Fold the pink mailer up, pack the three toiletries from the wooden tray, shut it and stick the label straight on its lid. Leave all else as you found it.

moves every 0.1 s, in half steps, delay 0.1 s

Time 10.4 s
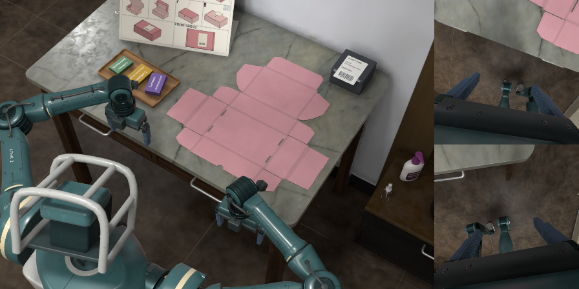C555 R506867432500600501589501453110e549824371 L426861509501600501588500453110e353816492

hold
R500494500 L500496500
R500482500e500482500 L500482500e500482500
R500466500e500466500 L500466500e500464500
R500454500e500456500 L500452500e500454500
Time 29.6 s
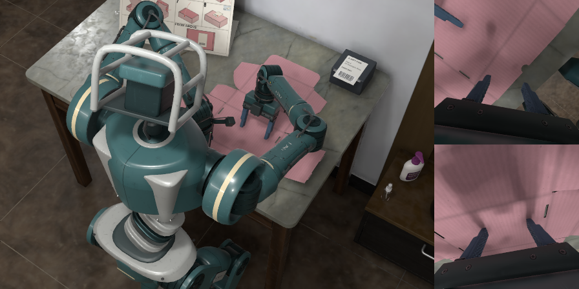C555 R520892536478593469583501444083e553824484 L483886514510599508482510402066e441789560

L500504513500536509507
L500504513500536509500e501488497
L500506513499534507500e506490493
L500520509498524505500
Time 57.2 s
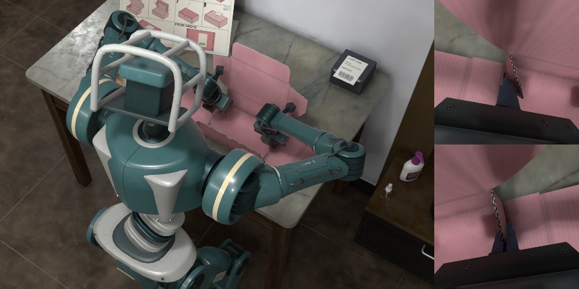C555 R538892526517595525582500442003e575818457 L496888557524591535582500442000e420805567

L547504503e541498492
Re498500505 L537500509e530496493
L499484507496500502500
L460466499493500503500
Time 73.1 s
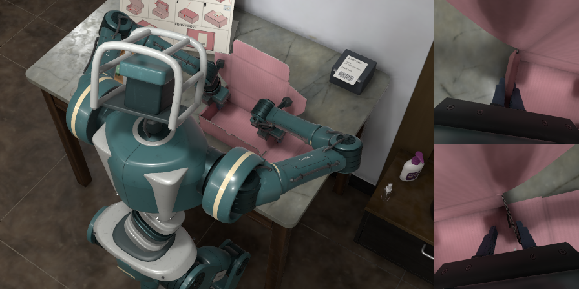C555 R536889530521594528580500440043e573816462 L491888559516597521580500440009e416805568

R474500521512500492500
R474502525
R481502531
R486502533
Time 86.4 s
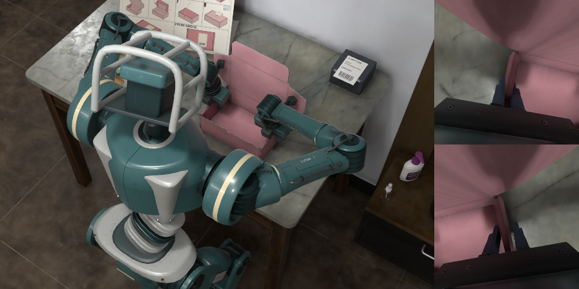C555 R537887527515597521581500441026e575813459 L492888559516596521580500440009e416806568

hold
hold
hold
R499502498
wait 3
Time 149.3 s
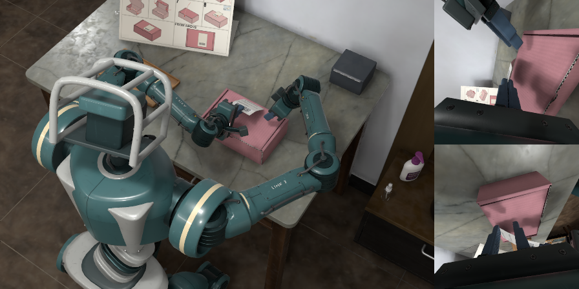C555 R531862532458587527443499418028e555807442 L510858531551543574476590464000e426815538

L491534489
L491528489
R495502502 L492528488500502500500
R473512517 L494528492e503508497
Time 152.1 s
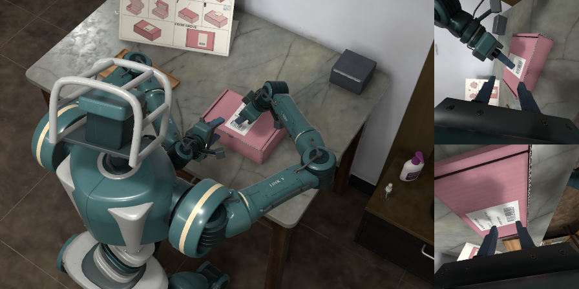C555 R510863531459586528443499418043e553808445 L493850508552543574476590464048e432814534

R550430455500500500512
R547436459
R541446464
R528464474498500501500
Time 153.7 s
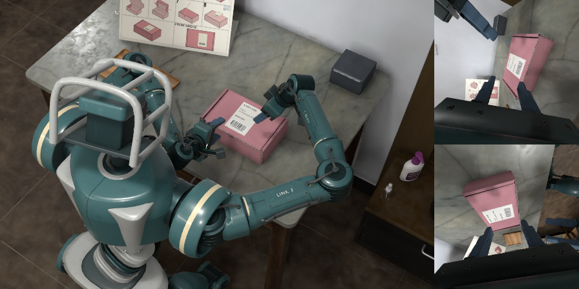C555 R524845519458587528443499418060e560799430 L493850508552543574476590464048e433814534

hold
hold
hold
hold
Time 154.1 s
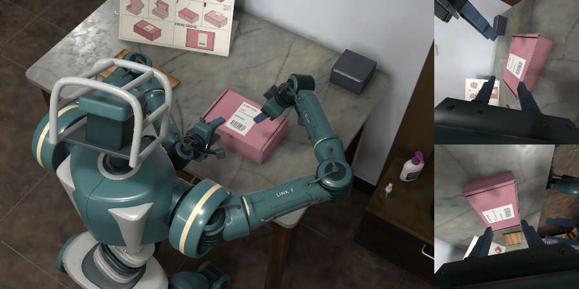C555 R524845519458587528443499418060e560799430 L493850508552543574476590464048e433814534

hold
hold
hold
hold
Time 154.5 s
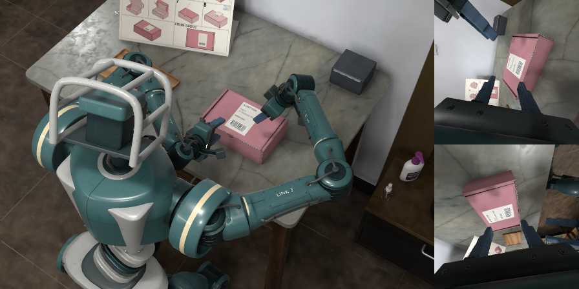C555 R524845519458587528443499418060e560799430 L493850508552543574476590464048e433814534

done
